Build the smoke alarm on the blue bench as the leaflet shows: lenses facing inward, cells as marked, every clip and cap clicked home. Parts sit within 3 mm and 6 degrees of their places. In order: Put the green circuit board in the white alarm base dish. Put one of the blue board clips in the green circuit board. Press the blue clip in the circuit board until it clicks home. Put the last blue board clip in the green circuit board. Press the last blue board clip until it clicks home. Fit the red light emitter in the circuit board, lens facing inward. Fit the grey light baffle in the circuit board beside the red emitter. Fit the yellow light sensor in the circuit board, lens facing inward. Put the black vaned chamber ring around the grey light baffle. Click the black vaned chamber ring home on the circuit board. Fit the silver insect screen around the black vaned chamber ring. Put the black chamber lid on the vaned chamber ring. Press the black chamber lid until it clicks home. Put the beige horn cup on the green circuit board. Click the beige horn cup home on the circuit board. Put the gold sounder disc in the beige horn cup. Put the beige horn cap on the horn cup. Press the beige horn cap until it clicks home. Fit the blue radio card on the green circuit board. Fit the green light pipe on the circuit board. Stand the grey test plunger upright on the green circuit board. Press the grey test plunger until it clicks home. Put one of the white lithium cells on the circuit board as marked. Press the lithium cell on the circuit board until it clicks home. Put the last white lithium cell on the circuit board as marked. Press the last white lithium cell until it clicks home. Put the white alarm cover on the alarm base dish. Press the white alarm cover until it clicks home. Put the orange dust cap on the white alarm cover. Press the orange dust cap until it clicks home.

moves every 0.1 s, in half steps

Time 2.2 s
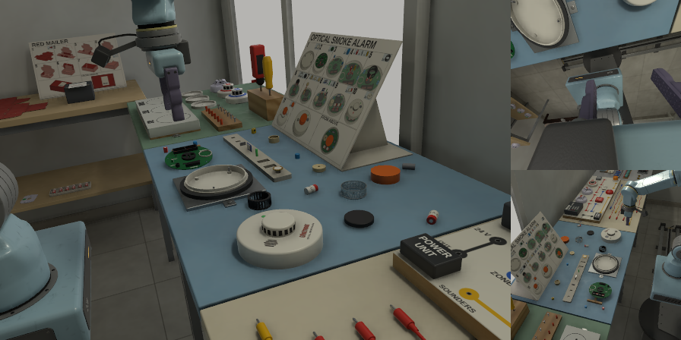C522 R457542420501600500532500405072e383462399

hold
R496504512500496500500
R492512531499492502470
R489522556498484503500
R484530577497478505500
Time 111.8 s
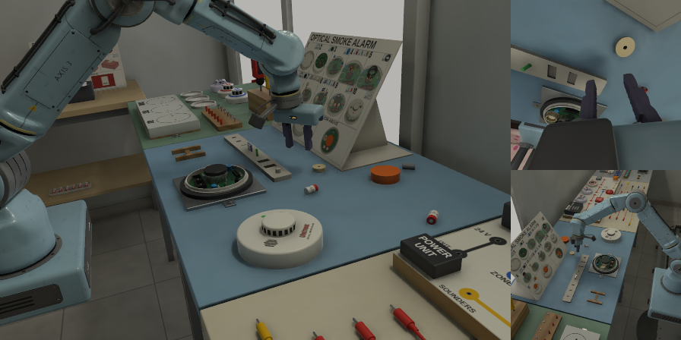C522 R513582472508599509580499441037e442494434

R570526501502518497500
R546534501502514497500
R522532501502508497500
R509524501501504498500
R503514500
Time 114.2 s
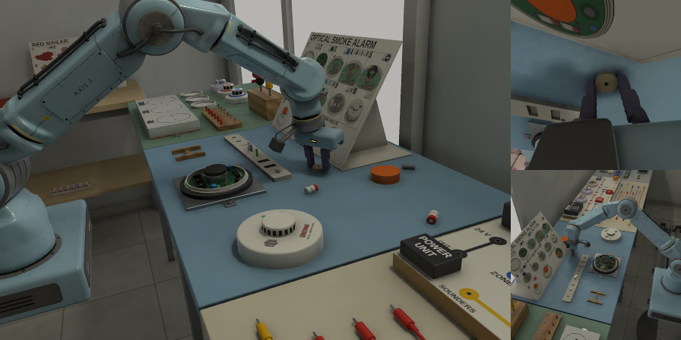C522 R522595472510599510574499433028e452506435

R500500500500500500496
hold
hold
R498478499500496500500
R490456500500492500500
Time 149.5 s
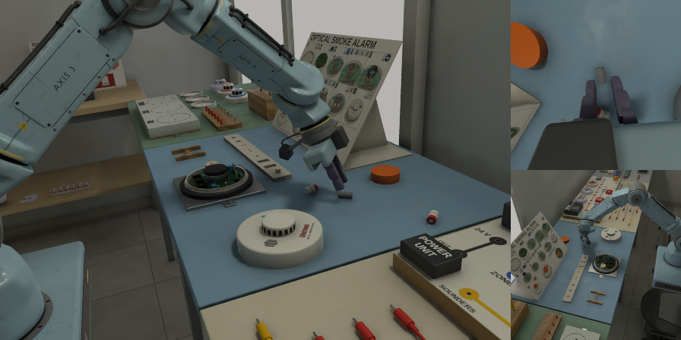C522 R532589435538591484462500407021e452496414

R500512500501498498500
R499522502
R499528502500498500500
R500522500
R500514497
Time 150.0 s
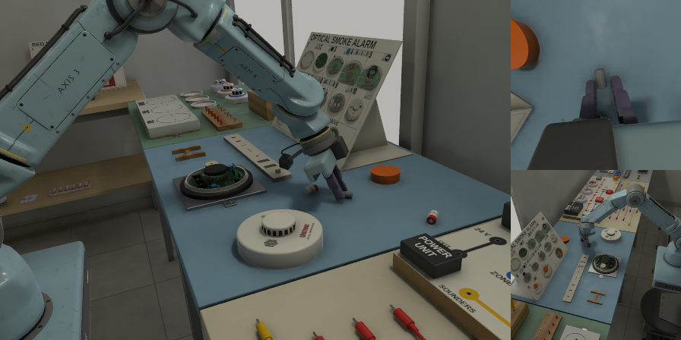C522 R532595435539591485463500407021e453498416

R498506499
hold
hold
R500500500500500500489
hold
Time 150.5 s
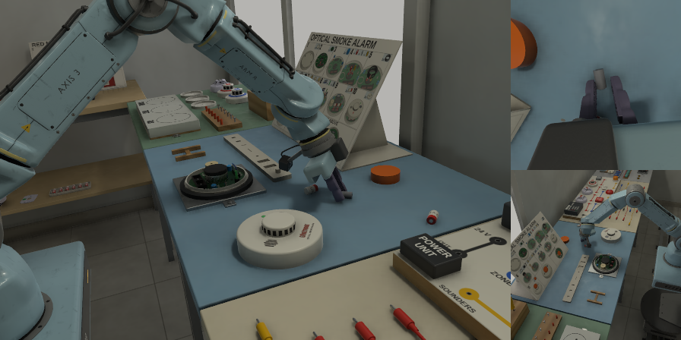C522 R531595435539591485463501407017e453499416

hold
hold
hold
R500500500500500500496
R500500500500500500504
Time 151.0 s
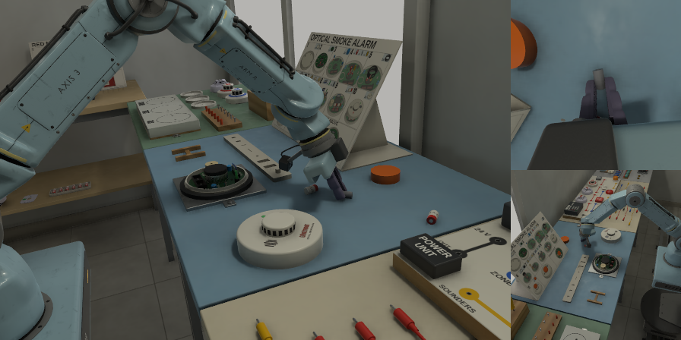C522 R531595435539591485463501407013e453499416

hold
hold
R497480500503500510500
R488458503508502523500
R463446510517502542500
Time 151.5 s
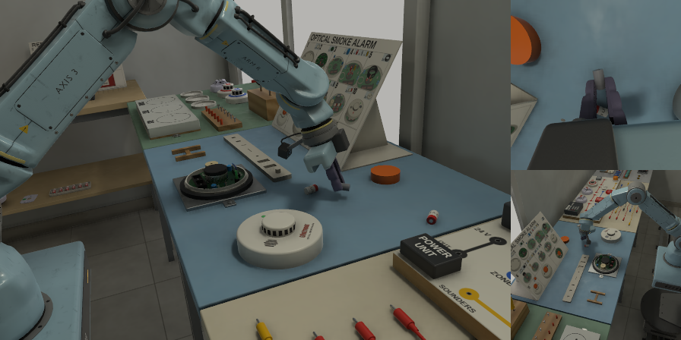C522 R529590436528595489462500407013e454497412

R434450519524502556500
R414462524528502564500
R400478529529502565500
R399490531529504565500
R396492532529504565500
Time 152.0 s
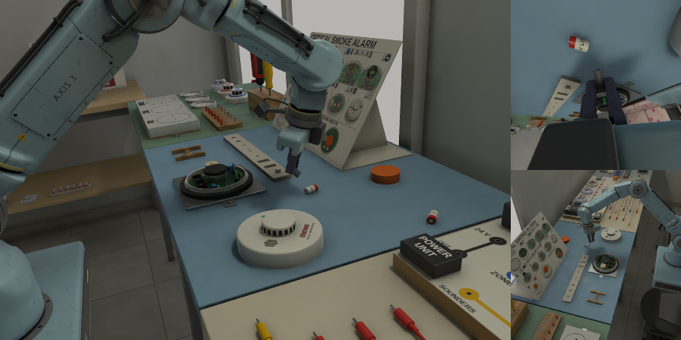C522 R505582443472595514459501409013e458496398

R397490530529502565500
R397488530529502565500e532526459
R403490529531504564500
R407492527529504560500
R423500521524502552500
